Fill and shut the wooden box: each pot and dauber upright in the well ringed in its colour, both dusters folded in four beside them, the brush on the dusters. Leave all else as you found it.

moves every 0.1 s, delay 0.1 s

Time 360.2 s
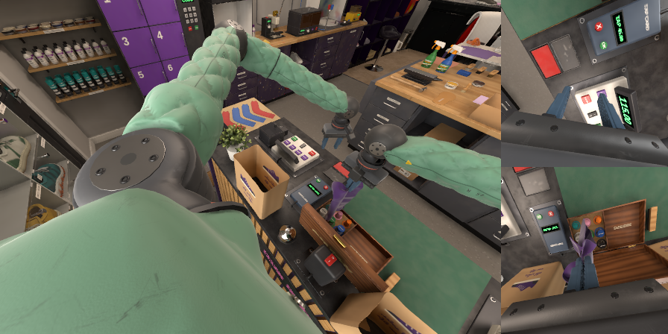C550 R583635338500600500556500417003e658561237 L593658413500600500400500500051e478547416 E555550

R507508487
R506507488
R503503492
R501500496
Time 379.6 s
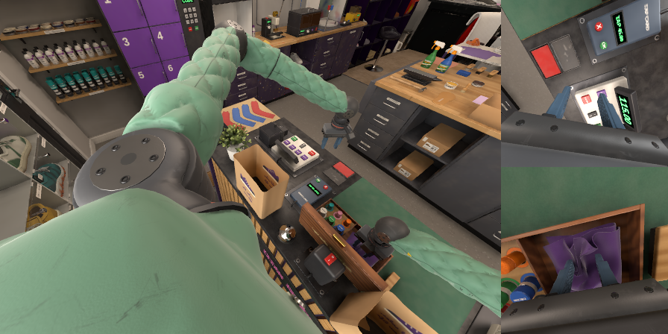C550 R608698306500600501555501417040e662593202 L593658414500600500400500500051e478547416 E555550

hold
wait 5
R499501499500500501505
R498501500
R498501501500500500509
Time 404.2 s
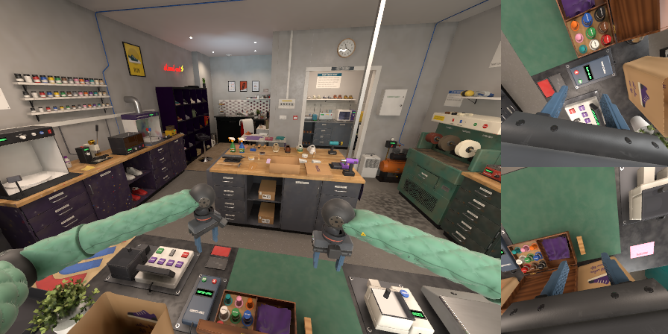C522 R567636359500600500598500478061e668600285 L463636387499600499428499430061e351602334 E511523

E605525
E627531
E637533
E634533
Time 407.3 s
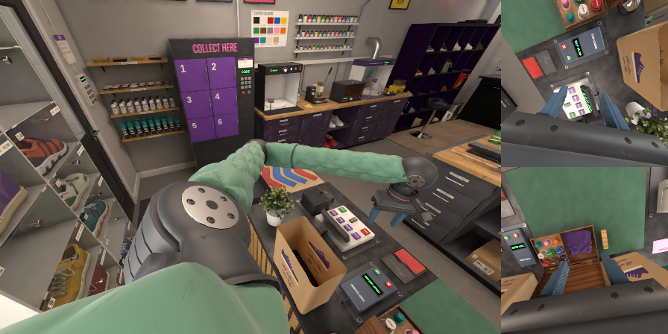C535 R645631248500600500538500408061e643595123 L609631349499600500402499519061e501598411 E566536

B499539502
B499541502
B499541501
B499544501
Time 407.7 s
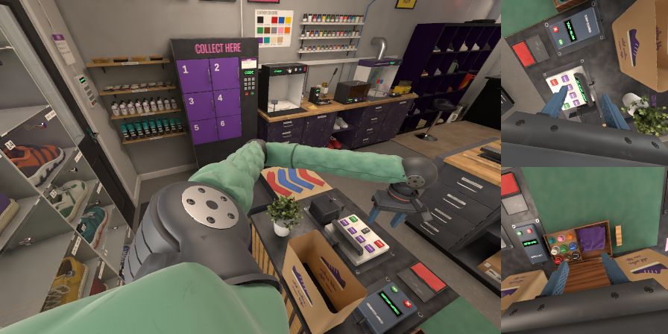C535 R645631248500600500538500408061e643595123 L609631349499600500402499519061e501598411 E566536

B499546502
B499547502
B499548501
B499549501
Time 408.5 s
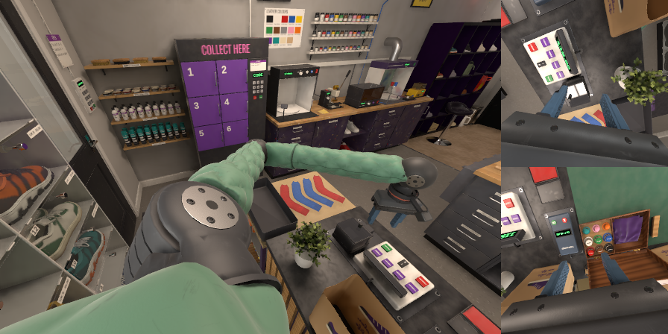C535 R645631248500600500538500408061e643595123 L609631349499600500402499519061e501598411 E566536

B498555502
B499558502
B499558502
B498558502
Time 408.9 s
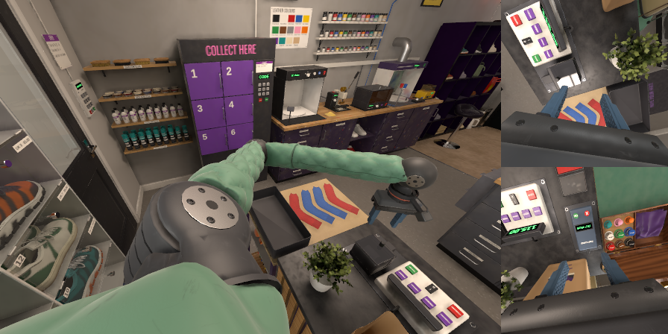C535 R645631248500600500538500408061e643595123 L609631349499600500402499519061e501598411 E566536

B499559502
B499561502
B498560502
B498562502
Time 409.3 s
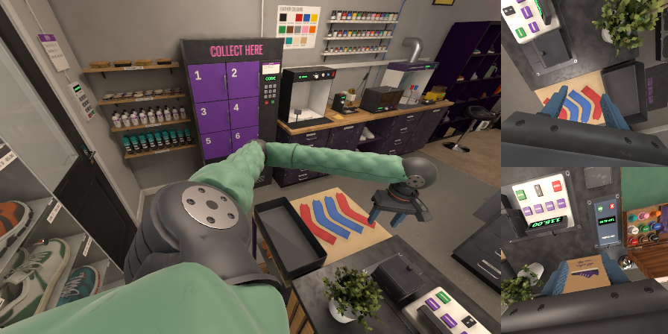C535 R645631248500600500538500408061e643595123 L609631349499600500402499519061e501598411 E566536

B499562502
B499560502
B499563503
B499563502
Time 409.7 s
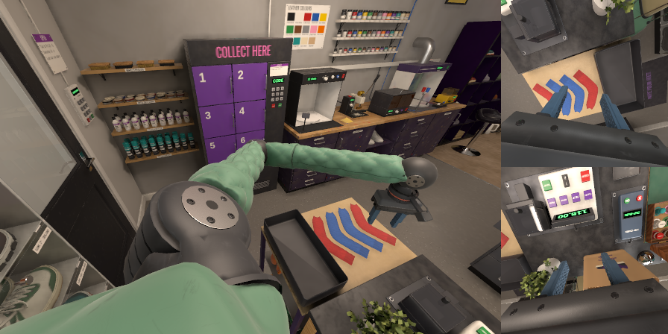C535 R645631248500600500538500408061e643595123 L609631349499600500402499519061e501598411 E566536

B498562502
B498562502
B499561502
B499563502
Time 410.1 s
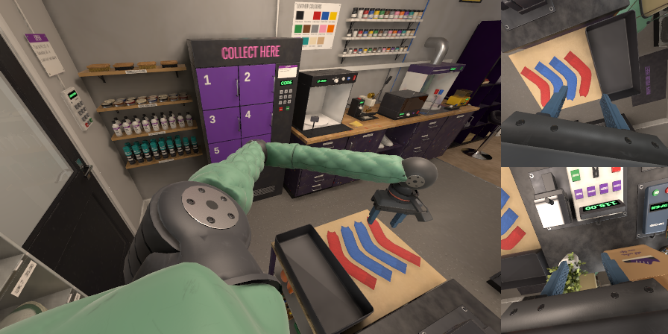C535 R645631248500600500538500408061e643595123 L609631349499600500402499519061e501598411 E566536

B498562502
B498560502
B499561502
B499559502
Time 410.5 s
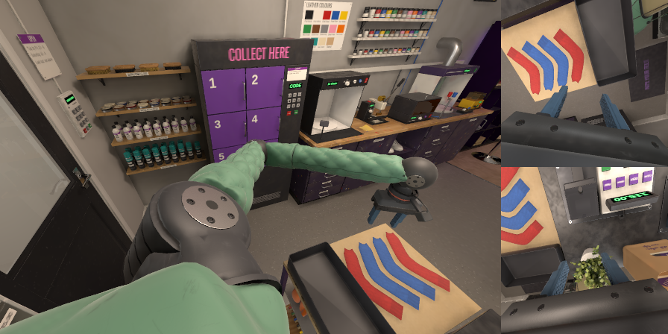C536 R645631248500600500538500408061e643595122 L609631349499600500402499519061e501598411 E566536

B498560502
B499559502
B499557502
B498556502
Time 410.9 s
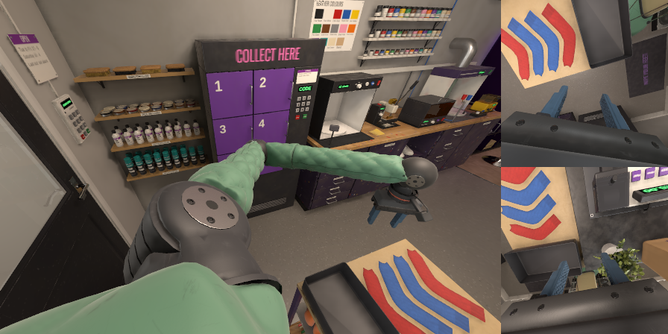C536 R645631247500600500538500408061e643595122 L609631349499600500402499519061e501598410 E566536

B499556502
B499555502
B499553502
B499553502
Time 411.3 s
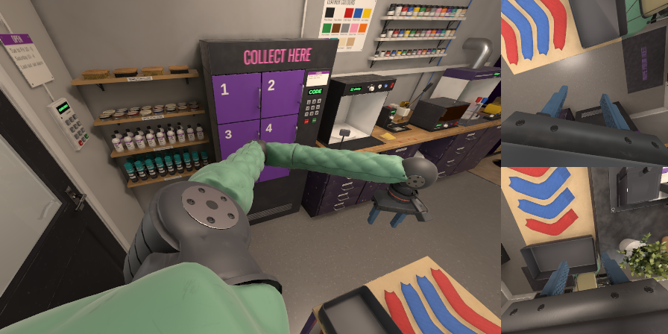C535 R645631248500600500538500408061e643595123 L609631349499600500402499519061e501598411 E566536

B499550501
B499549501
B499546502
B499545502
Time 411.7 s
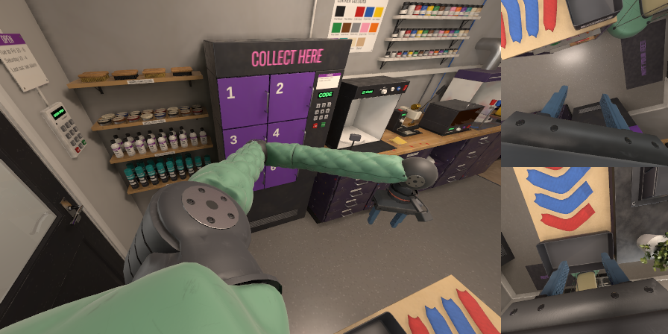C536 R646631247500600500538500408061e643595122 L609631349499600500402499519061e501598410 E566536

B499545501
B499542501
B499541502
B499539502
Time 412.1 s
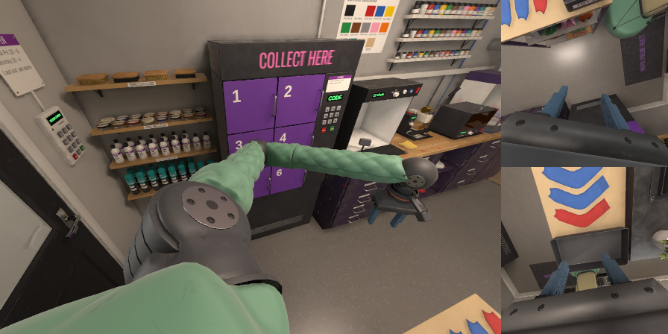C535 R645631248500600500538500408061e643595123 L609631349499600500402499519061e501598411 E566536

B499537501
B499535501
B499533501
B499531501
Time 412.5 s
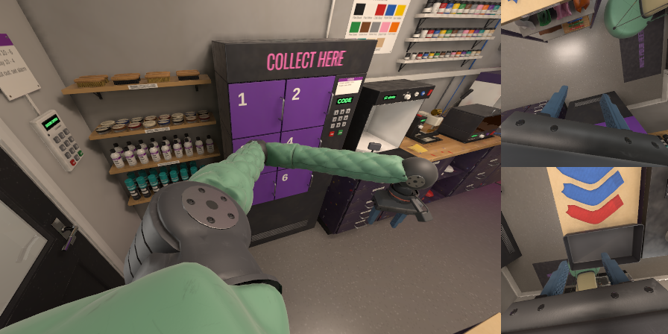C536 R646631247500600500538500408061e643595122 L609631349499600500402499519061e501598410 E566536

B499529501
B500527501
B500525501
B499523501
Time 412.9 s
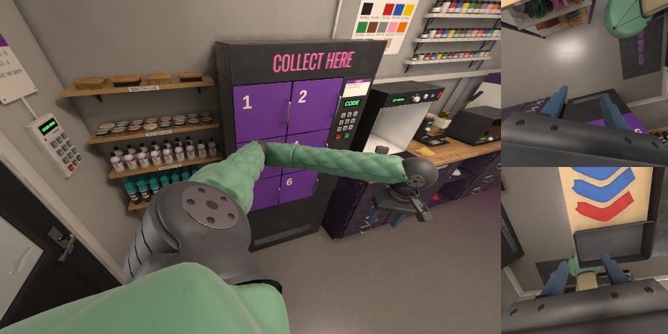C536 R646631247500600500538500408061e643595122 L609631349499600500402499519061e501598411 E566536

B499521500
B500518500
B500516501
B500513501
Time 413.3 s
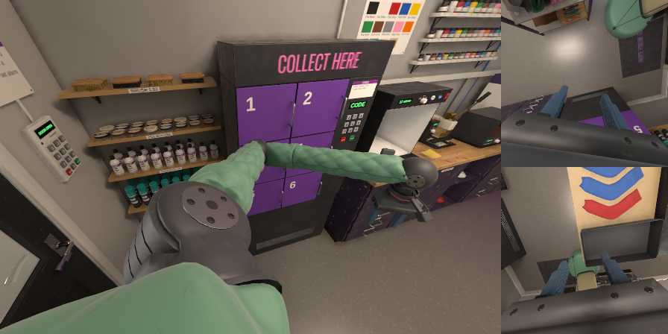C536 R646631247500600500538500408061e643595122 L609631349499600500402499519061e501598410 E566536

B500511500
B500509500
B499507500
B499505500
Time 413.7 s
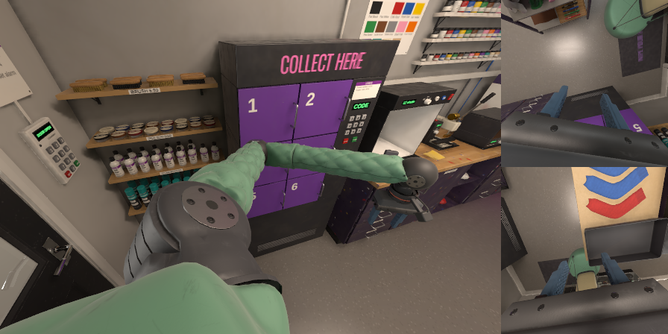C536 R645631247500600500538500408061e643595122 L609631349499600500402499519061e501598411 E566536

hold
hold
hold
hold
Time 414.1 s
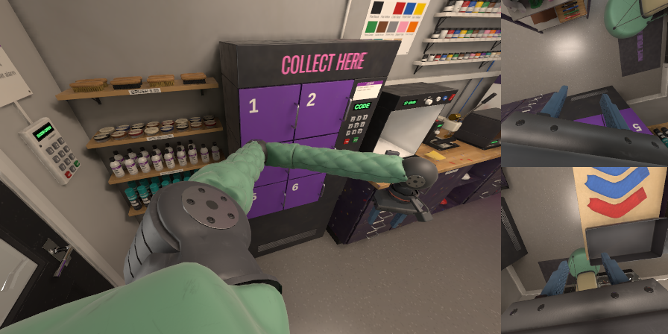C535 R646631247500600500538500408061e643595123 L609631349499600500402499519061e501598411 E566536

hold
hold
E499500
E488502
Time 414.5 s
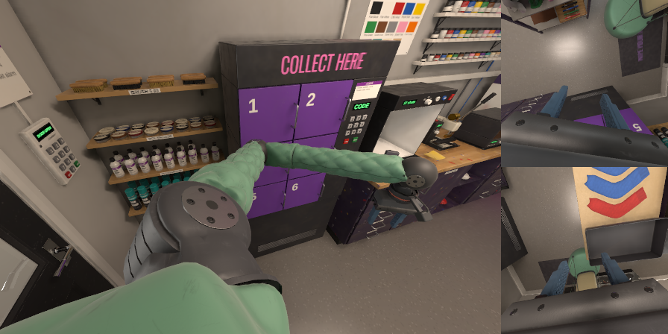C535 R645631248500600500538500408061e643595123 L609631349499600500402499519061e501598411 E566536

E464505
E431509
E399514
E374517
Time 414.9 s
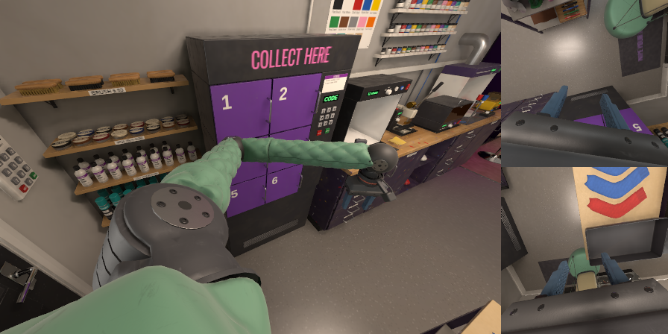C537 R636631284500600500560500420061e665594162 L576631373499600500400499494061e456597406 E552538

E360519
E356520
E366518
E386516
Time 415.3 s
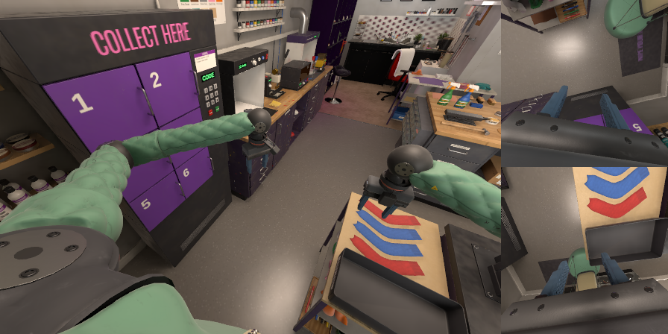C542 R581629354500600500595500468061e674592270 L480629392499600499421499438061e363595352 E517543

E416512
E450507
hold
hold
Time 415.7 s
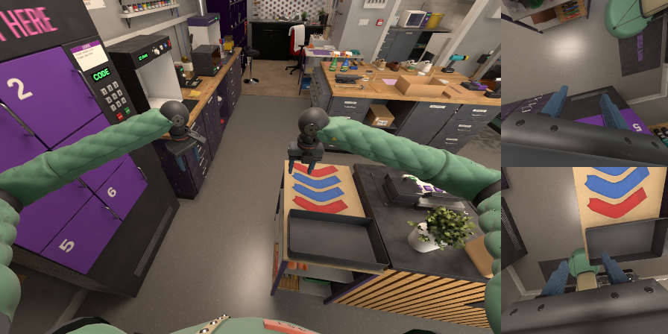C545 R542628373500600500600500497061e655591319 L435628381500600499442499418061e334594308 E500545

hold
hold
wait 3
B502504496
B505509490
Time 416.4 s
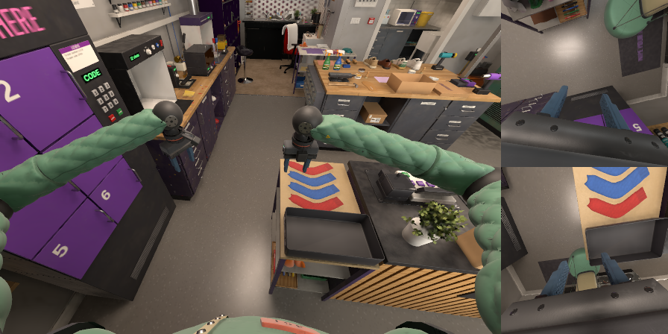C545 R541628373500600500600500498061e654591320 L433628380500600499443499418061e333594308 E500545

B508514484
B511520479
B514526473
B517531466
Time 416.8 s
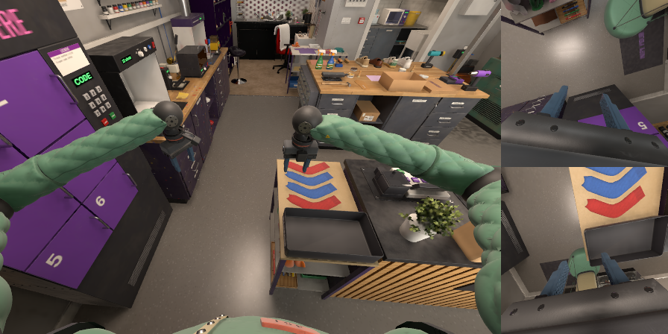C545 R540628374500600500600500498061e652592320 L433628381499600499443499418061e332595311 E500545

B520535461
B523540456
B525544451
B527547448
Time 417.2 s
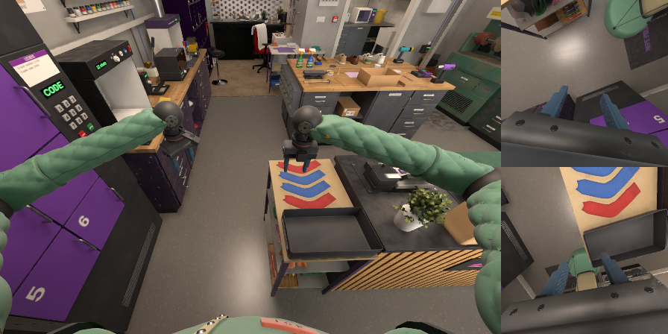C545 R541628374500600500600500498061e653592319 L433628381500600499443499418061e332595312 E500545

B529550445
B531552442
B532555439
B533557437
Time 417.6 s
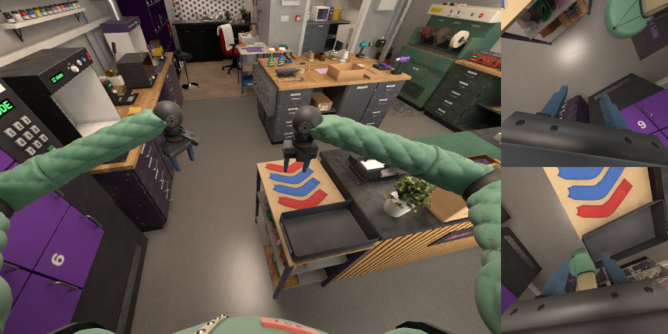C545 R541628374500600500600500498061e653592319 L433628381500600499443499418061e332594313 E500545

B533556438
B534556438
B534556438
B532554440
